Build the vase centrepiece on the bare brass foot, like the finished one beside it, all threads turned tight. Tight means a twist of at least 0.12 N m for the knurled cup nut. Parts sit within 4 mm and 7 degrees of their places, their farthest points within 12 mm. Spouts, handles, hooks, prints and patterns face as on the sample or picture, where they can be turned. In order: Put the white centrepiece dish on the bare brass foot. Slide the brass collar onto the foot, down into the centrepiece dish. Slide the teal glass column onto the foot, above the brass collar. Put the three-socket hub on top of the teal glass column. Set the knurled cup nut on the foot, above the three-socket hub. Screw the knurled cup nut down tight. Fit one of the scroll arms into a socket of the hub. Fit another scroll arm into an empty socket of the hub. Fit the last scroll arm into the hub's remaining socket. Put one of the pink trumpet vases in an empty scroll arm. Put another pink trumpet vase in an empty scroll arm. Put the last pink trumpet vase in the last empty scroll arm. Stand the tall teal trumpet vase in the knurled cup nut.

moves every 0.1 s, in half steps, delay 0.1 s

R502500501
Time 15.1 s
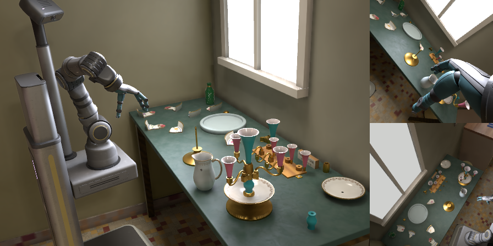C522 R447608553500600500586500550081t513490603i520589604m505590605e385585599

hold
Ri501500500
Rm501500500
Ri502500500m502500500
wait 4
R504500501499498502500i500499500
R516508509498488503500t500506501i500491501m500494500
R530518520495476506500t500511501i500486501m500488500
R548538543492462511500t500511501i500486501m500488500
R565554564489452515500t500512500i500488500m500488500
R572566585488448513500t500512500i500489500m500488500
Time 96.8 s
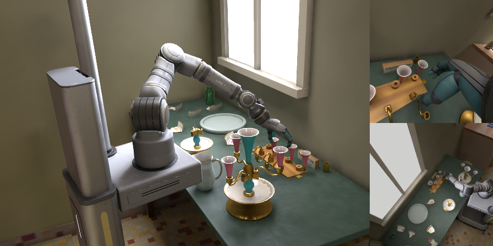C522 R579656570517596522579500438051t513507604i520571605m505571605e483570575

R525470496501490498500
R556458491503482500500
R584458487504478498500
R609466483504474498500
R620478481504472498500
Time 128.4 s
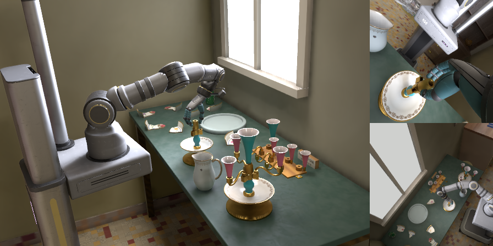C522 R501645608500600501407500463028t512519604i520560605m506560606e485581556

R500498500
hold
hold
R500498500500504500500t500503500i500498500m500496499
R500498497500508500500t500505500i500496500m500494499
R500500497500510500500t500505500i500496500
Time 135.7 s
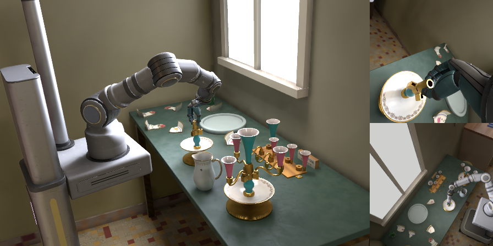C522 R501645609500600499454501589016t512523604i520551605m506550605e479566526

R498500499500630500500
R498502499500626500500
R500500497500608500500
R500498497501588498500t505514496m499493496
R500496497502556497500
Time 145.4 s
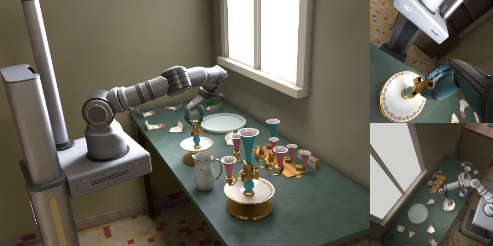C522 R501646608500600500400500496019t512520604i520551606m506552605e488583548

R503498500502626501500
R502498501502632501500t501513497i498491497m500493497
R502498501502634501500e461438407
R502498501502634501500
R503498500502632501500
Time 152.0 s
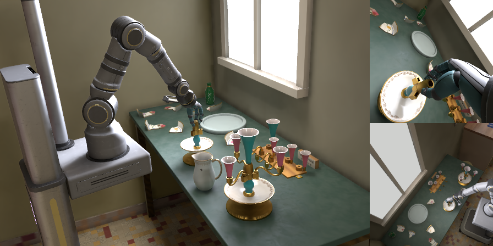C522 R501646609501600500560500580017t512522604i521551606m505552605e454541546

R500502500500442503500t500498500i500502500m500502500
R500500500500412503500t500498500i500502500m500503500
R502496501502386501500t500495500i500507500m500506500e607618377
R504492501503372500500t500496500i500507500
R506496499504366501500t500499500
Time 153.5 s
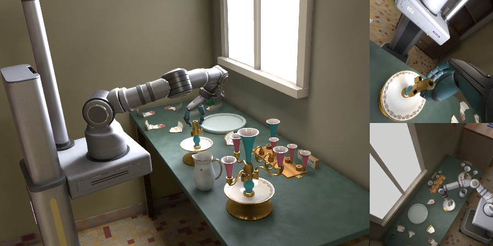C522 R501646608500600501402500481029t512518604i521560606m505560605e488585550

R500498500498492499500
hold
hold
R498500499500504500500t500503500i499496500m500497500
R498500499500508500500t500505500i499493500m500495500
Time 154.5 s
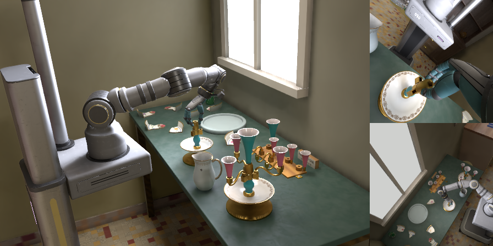C522 R501646608500600500403500476019t512521605i520552606m505553605e487585551

R500500500501554498500t501503500i500496499m500499500e505498452
R503500500501586498500t501509498i499494498m500498498
R503500500502610501500t502514497i499492498m500496497
R503500500502626501500t502516496i498491497m500494497
R502498501502632501500m500493497
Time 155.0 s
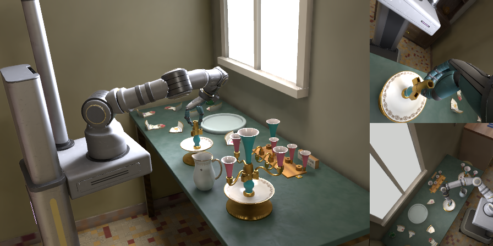C522 R501646608501600500401501513017t512521605i520550606m505552605e488583540

R502498501500632500500i498491497
R503498500502632501500
R503498500502634501500
R503500500503634500500
R501500498500634500500
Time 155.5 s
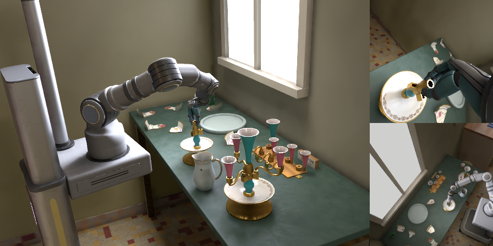C522 R501646609500600499464501593016t512522604i521550606m506551605e479568522

R500502497500628500500
R501502496500612500500
R502498497501590498500
R502496497502556497500
hold
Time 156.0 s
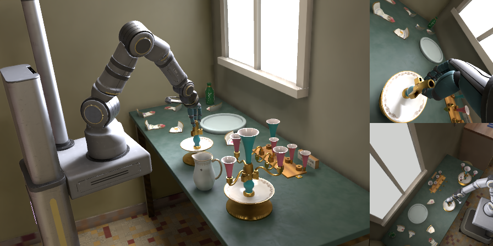C522 R501646609499600499550501587015t511523604i520549606m506552605e459543540

hold
hold
hold
R501498498499496502500t502507499i499495499m500496499
R500500497499488502500t499500500i500499500m500499500
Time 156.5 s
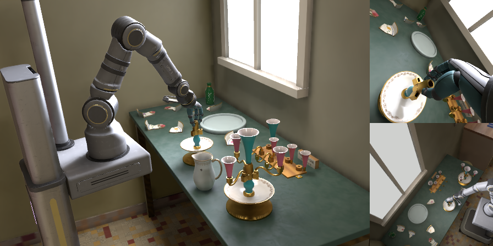C522 R501646609500600501560499580016t511523604i521550606m506552605e455541545

R498500499499468502500t500499500i500501500m500501500
R498502499497444500500t500498500i500501500m500502500
R498500499499412502500i500502499m500502499
R500498500500388500500t500497500i500502500m500502500
R506494499503372500500t501496500i499510499m500506500
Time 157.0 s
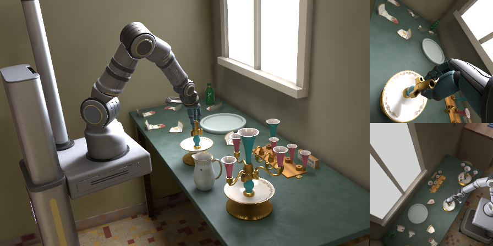C522 R500647609499600498534502594020t511521605i521552606m506555606e465547533

R506494499503368500500t501498500i499508500
R502498497502366501500i499506499m500504500
R498502499500364503500i500501500m500501500
R497502498500364503500
R497502498499364502500
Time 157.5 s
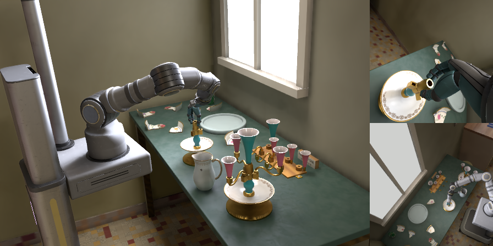C522 R501646608501600499441501581030t512518605i520560605m506561606e484576524

R497500498499364502500
R497500498499368502500
R497498500499386502500
R497498500497408500500
R497498500498442499500
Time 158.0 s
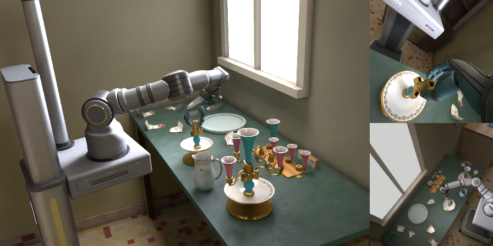C522 R501646608500600501400500504029t512518605i520560606m506560606e488586546

R498498499498472499500
hold
hold
hold
R500500500500504500500t501504500i500496500m500497500
R500500500500508500500t501506500i500494500m500494500
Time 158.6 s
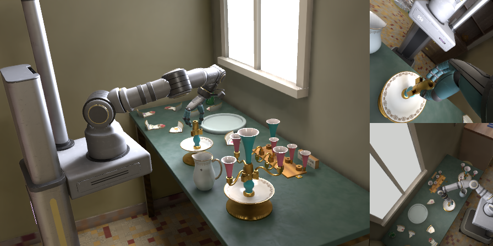C522 R501646608500600500404500471029t512518605i520560606m506560606e488586552

R500500500500510500500i500493500
R500498500501510498500t500501500i500493500m500494500
R500498500501508498500t500499500i500493500m500494500
R500498500500512500500i500493500m500494500
R500500500500526500500t500504499i499497499m500498499
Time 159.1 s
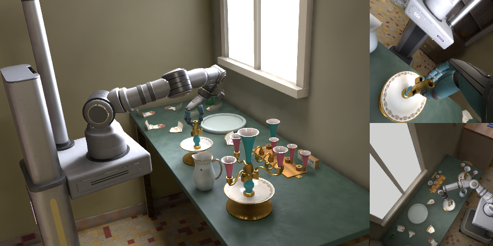C522 R501646608500600500403500477019t513521605i521552606m506553606e488586550

R502500501500544500500t501510498i499496498m499497498e503498465
R503500500500568500500t501515496i498494497m499495497
R502500501500588500500t502515496i498492497m499494497
R502500501500600500500t501515496i498491497m500493497e495480412
R502498501502606501500
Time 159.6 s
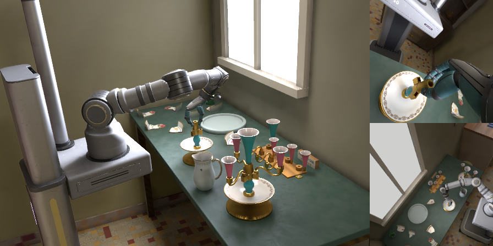C522 R501646608500600500400500506016t513523604i521551606m505552605e488584542

R502498501503606500500t501510498i499493498m500495498
R502498501503604500500t501511497
R503498500500590500500t501513497m499494498
R503500500502572501500t501514496i498492497
R501500498502544501500t502515496m500493497
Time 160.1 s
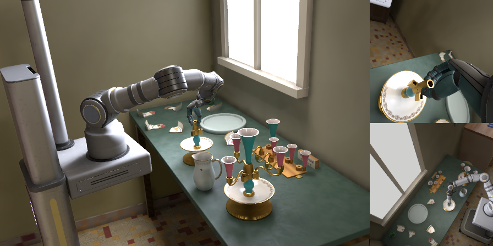C522 R501646609501600500438501579016t512523604i521550606m505552605e484576524

Rt501510498i498494498m500495498
hold
hold
hold
R502500501500496500500t501505499i499497499m500497499
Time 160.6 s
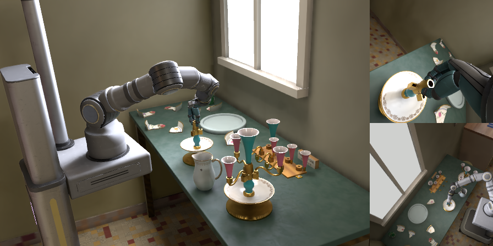C522 R501646609500600500455500589016t512523605i520551606m505552605e482572521

R502498501500490500500t500500499i500499500m500499500
R500498500500474500500t500499500i500501500m500501500
R501500498500454500500t500499500i500502500m500502500
R501500498498426499500t500498500i500502500m500503500
R500500500498406499500t500497500i500503500m500503500
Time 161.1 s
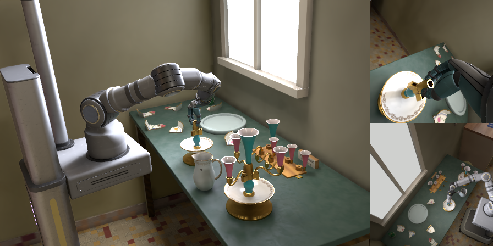C522 R501646609500600500443500582020t512521605i521552606m505553606e483575523

R500500500500394500500t500495500i500509499m500506500
R498500499499392502500t500498500i500507499e521546590
R498500499499404502500t501500500
R498500499497424500500t500501500i500501500
R500498500498454499500t500501500
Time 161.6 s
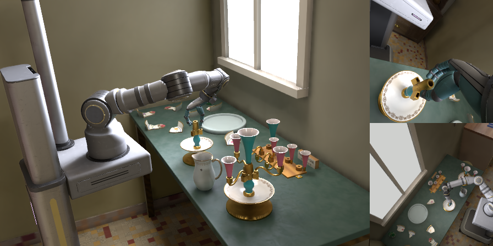C522 R501646608500600500403500522030t512517605i521560605m505560606e488584539

R501498498500478500500t500501500
hold
hold
hold
R500500500498504499500t500503500i499497500m500496500
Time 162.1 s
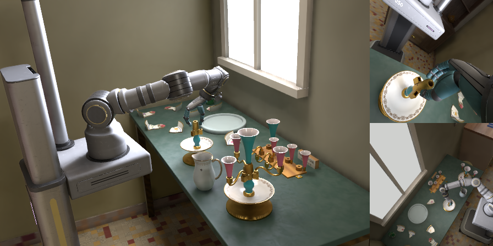C522 R501646608500600500400500502029t513519605i521560605m505560606e488586545

R498500499500506500500t500505500i499495500m500494500
R498500499500508500500t500505500i500495500
R498498499500508500500t500502500i500495500m500494499
R500498500500508500500t500500499i500495500m500494500
R499500502500512500500i500495500m500494500
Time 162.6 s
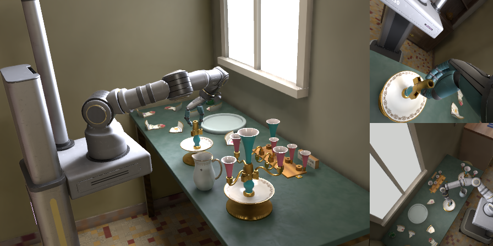C522 R501646608500600500400500506020t512521605i520554605m505553605e488585544

R500500500500524500500i500495500m500500499
R500500500500538500500t501505499i500498499m500497498
R501500498500560500500t501513497i499496498m500494497
R500500500500578500500t502517496i499495497m499492497
R500500500501590498500t501515496i499494498e485472422
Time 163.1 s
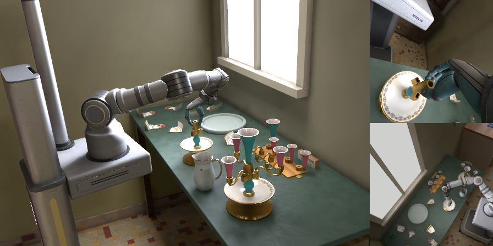C522 R501646608500600499406501533017t512522604i520551605m506551605e488583539

R502500501503592500500t501515496m499492497
R502500501503594500500t501514497
R502502501502594501500
R502502501500594500500
R503502500500592500500
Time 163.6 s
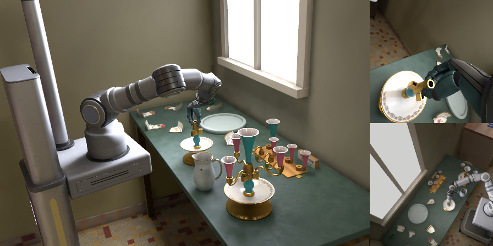C522 R501646609500600500449501586016t511522604i520550605m505551605e483575523

R503502500500592500500t504516496
R503504500502594501500t505517495i498494498m500491496
R501504498500594500500t505519494i498493498m500489495
R501506498501592498500t506520494
R501504498501580498500
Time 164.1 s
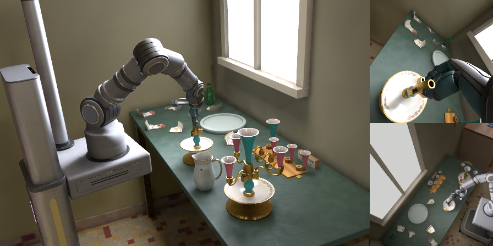C522 R501646609500600499516501599015t509523604i520550605m506552605e472556525

R504504498501564498500t508519494
R504502498500540500500
Rt511519494i498493497m498487494
hold
hold
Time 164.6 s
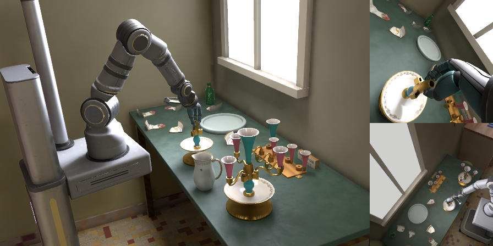C522 R501647609500600500550500586014t508524604i520550605m505552605e459543540

hold
R503504500500510500500
R503504500500518500500t511518494i498491497m500488495
R503504500498526499500
R503502500498526499500
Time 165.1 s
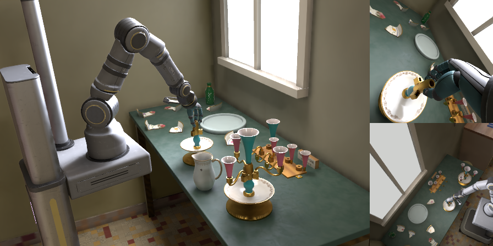C522 R501647609500600500555500584014t509524604i520550605m504551605e457542542

R503502500500520500500t512518494
hold
hold
hold
R503502500497496500500t509514496i498493498m500491497
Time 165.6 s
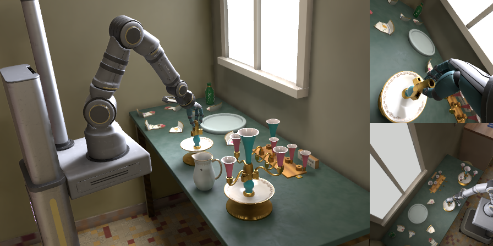C522 R501647609501600501565499576014t510524604i521550605m504551605e453540548

R501504498497490500500t503505499i499498499m500497499
R500504500497472500500t500499500i500501500m500501500
R500506500499452502500t500499500i500501500
R499504502498422503500t500498500i500502500m500502500
R499500502499394502500t500498500i500502500m500502500
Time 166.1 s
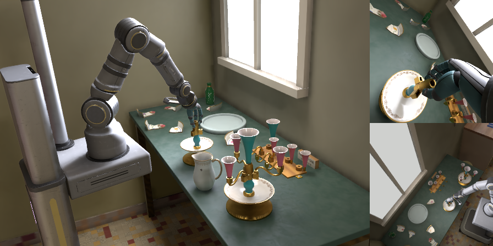C522 R501647608500600499554500584017t510523604i521552605m504553606e458542543

R502492501503376500500t500494500i500507500m500506499
R508488499504370498500t502495500i499507500m501506499
R508492499503368500500
R503496500502368501500t502500500m501501500
R500498500500370503500
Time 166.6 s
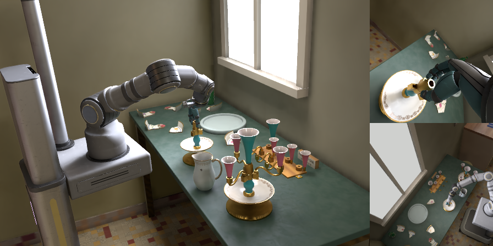C522 R501646609501600499461501592030t511517604i520559605m505561605e480570520

R498498499499370502500
R498498499499370502500
R498498499499370502500
R498498499499384502500
R498498499497404500500
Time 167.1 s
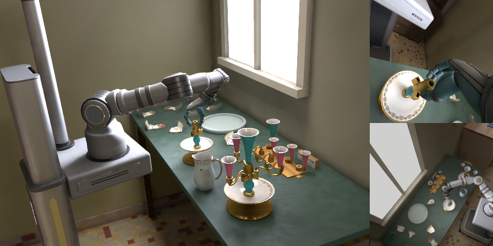C522 R501646608500600500402500520029t512518604i520559605m505560605e489585537

R498498499498438499500
hold
R500498500
hold
hold
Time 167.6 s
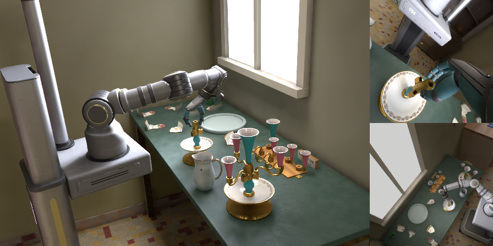C522 R501646608500600500401500484029t512518604i520559605m505560605e488587548

R500498500500502500500t501504500i500497500m500496500
R500500500500504500500m500495500
R501500498500506500500t501504500i500496500
R501500498500506500500t500503500i500496500m500495500
R501498498500506500500t500498500m500495500
R500498500500506500500i500496500m500495500
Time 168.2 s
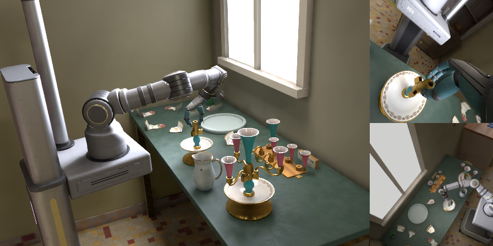C522 R501646608500600500401500487021t513522604i520555605m505555605e488587548

R500500500500506500500i500496500m500495500
R500500500500508500500i500496500m500500499
R501500498500518500500t501504500i499499500m500498499
R503502500500530500500t501513497i499496498m500494497
R503502500502546501500t502521494i498492497m499490496e502500460
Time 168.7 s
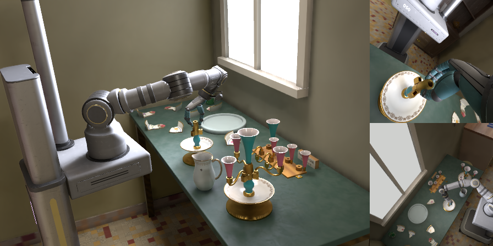C522 R501646608500600500400500493019t513520604i520552605m505552605e489586547

R502502501502558501500t502521493i498490496m499489495
R500502500500566500500t503521494i498490497m499488495
R500504500500568500500t505520494
R502504501500560500500t508520493m499487494
R502504501500550500500t510521493
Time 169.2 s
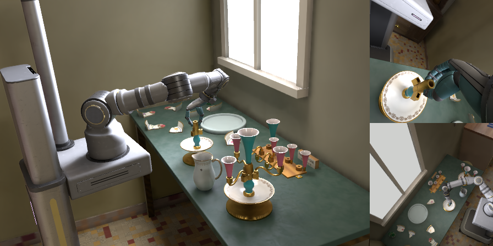C522 R501646608500600499404500529015t508523603i520550604m505551605e488585536

R503504502500530500500
Rt513521493
hold
R502504501501502498500
Rt514521493
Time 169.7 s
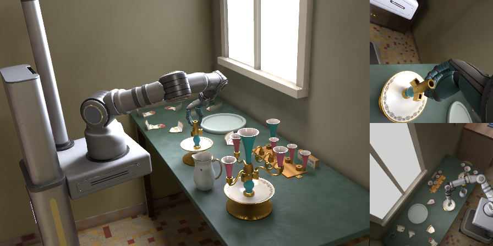C522 R501647608500600500415500553014t506524603i520550605m504551605e487582531

hold
hold
R502504501500510500500
R502504501500520500500e499502484
R502504501500528500500
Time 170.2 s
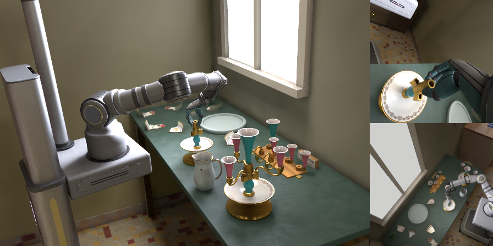C522 R501647608501600500416500554014t511523604i520550605m504550605e487582530

R502504501500528500500
R503504502500520500500
hold
hold
hold
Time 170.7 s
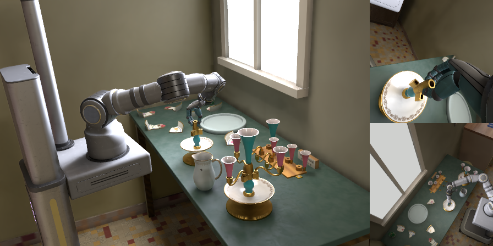C522 R501647608500600500426500567014t510523604i520549605m504551605e486581526

Rt506511497i499496498m501493497
Rt500499500i500499500m500499500
Ri500501500m500501500
R502502501t500499500i500502500m499502500
Rt501499500i499503500m500502500
Rt501498500i499503500m500503500
Rt502493500i500510500m500509500
Ri500511500m501508500
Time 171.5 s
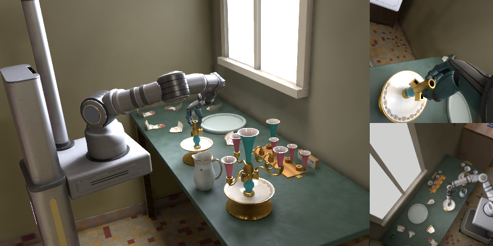C522 R501647609500600500427500568019t510521604i521553605m504553605e486581526

Rt502497501i500507501
hold
Rm501501500
hold
Rt500501500
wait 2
R500482500
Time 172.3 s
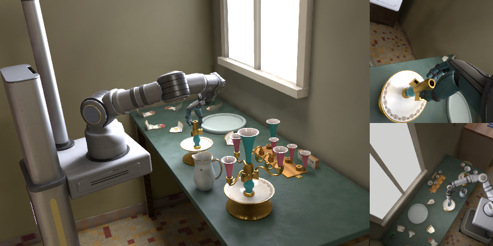C522 R501647609500600500427500568033t512516605i520562606m505562605e486581526

R501466498500502500500
R504452501500508500500
R509454504500518500500
R529468518500536500500
R548486530500556500500
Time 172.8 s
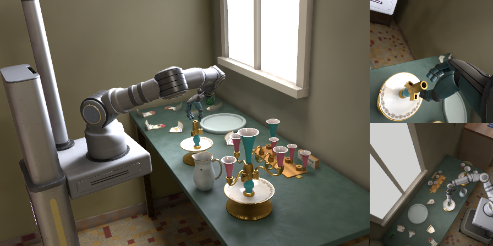C522 R502640609500600500431500573033t512516605i520562606m505562605e485578526

R566504531500570500500
R576520525502576501500
R584532514501578498500
R588540505501578498500
R591548494501578498500
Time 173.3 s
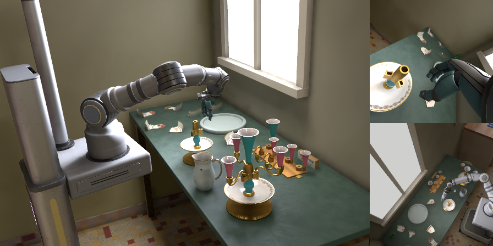C522 R517642615500600500477500597033t512516605i520562606m505562605e484574527

R594552487501578498500
R595556475501578498500
R592560468500578500500
R589564459500578500500
R586566454500578500500
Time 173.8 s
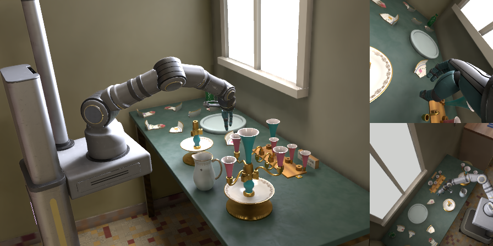C522 R537654611499600500535500594033t512516605i520562606m505562605e484572532

R582564446500576497500
R574560443500572497500
R554548453500558497500
R535534469500542497500
R516518485498524499500
